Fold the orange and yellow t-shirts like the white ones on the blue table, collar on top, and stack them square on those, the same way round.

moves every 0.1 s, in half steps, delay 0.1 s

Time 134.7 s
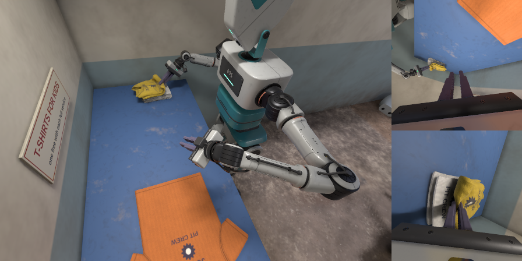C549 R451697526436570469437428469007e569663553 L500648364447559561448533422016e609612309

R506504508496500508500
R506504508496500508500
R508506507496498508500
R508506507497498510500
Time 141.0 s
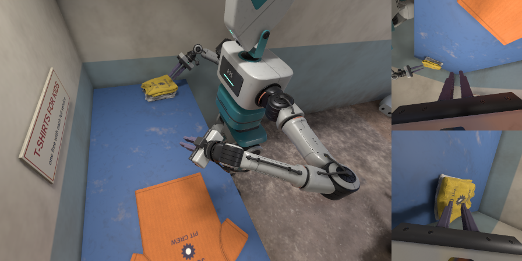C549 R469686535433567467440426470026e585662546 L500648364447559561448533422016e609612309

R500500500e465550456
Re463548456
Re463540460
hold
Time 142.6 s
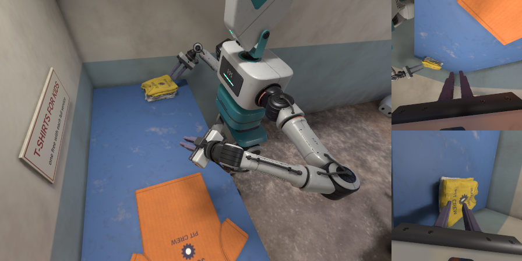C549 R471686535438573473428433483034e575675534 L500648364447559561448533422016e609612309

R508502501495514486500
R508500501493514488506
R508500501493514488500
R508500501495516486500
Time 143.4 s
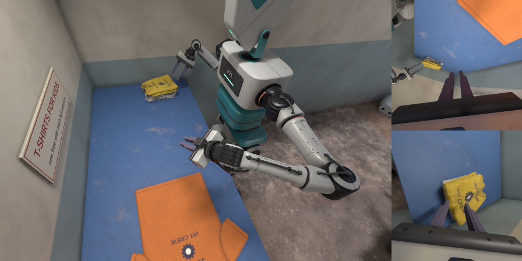C549 R475686535448583480415448505047e570674539 L500648364447559561448533422016e609612309

R507502502493518483500e498470541
R508502501493518483504e497466544
R508502501493518483500e495464544
R507502502493520483504e491464541
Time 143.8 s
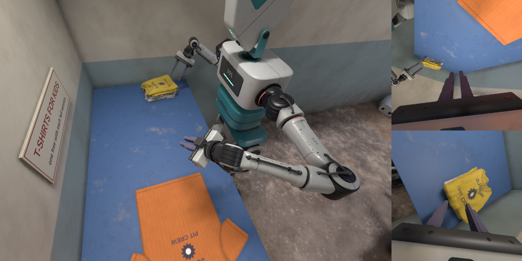C549 R476687536456588482411460520055e569668547 L500648364447559561448533422016e609612309

R504502502493520483500e490462540
R504500502495520484500e487462537
R506500501497522485500
R506502501497524485505e483476525
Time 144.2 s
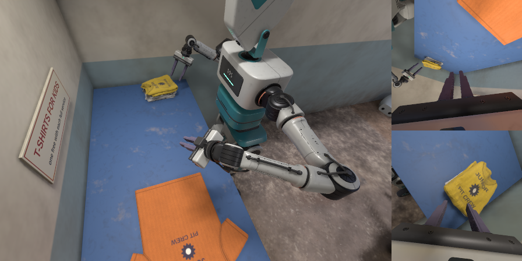C549 R478687536467593485411474538059e566659557 L500648364447559561448533422016e609612309

R502504503499524486500
R504504505501524487500
R502504503502524489500e484476519
R502504503501524487505e483462527
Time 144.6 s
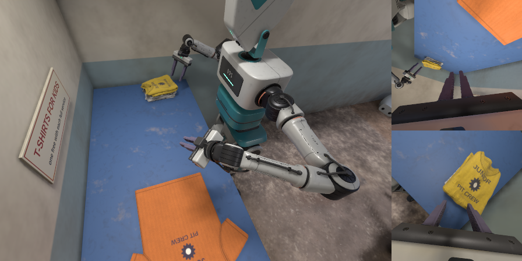C549 R478688537473596490417482552064e563656560 L500648364447559561448533422016e609612309

R504504505501524487500
R502506506501524487500
R500506507501524487500
R502508506502522489505e478478514
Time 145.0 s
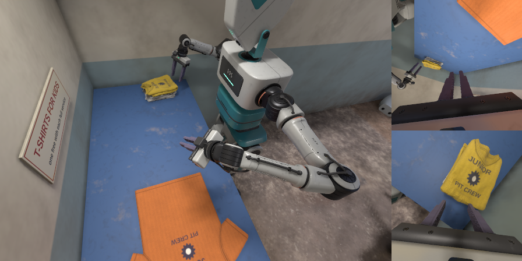C549 R479689538483598495428491569069e557650565 L500648364447559561448533422016e609612309

R501508504502522489500e482476516
R501510504499522488500e478480511
R499510506500522490500e479476513
R501510504502520489506e483468517
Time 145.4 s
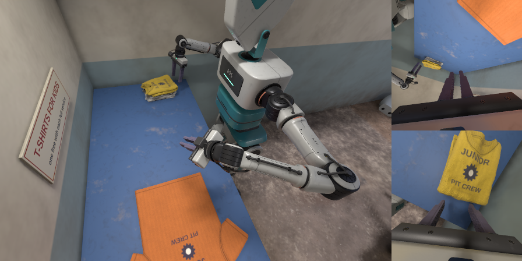C549 R479691539491600498440496580074e552644568 L500648364447559561448533422016e609612309

R501510504500520490500e481474511
R500512503500520490500
R500512503500518490500
R498514504501514492500
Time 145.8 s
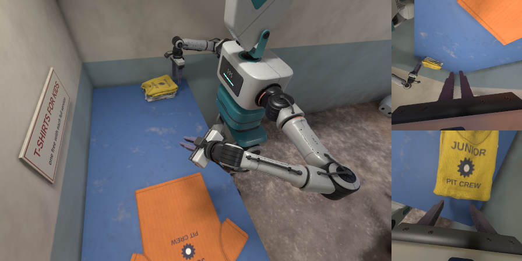C549 R479694540499600500453500588080e548640570 L500648364447559561448533422016e609612309

R500520503499508496500
R498528501
R501538502
R501544502501500502500
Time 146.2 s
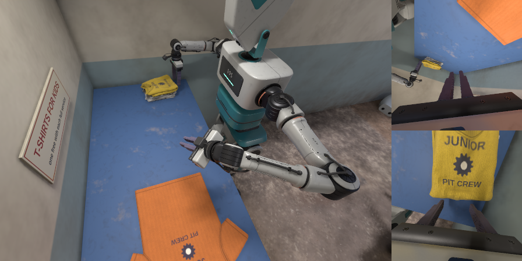C549 R479699541501600499456501590080e547640570 L500648364447559561448533422016e609612309

R498546501
R498546501
R498542501500500500500
R500536500
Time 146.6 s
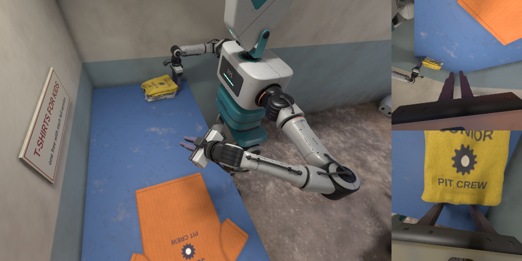C549 R479709541501600500456500590080e548641570 L500648364447559561448533422016e609612309

R500520500
R500506500
hold
hold
Re504514495
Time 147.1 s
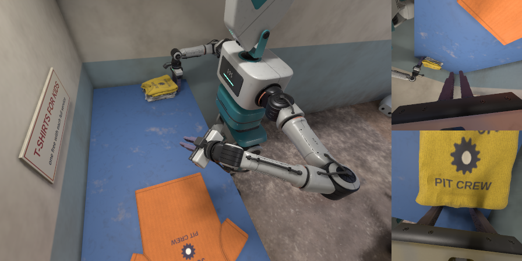C549 R479713541500600500456500590080e548642569 L500648364447559561448533422016e609612309

R500500500e507538482
Re509556471
Re508562464
Re505562459
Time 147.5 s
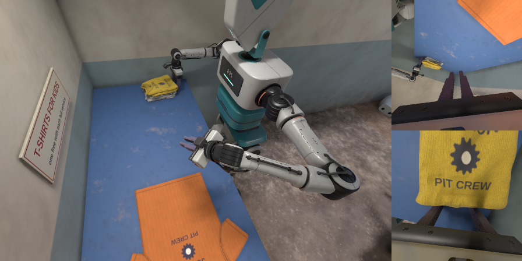C549 R479713541500600500456500590080e550653564 L500648364447559561448533422016e609612309

Re502558459
Re499538471
hold
hold
